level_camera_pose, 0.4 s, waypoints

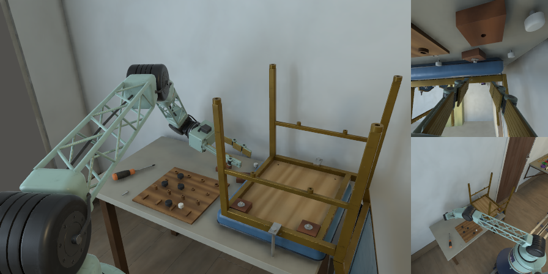R 111 700 1214, 77 23 -59, 63 -20 75, 63. Base. Camera 803, -2 44 90, 100 6 0
R528675553577523441563480575063 B500500500

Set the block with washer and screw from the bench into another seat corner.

R528673554569545443571443541067
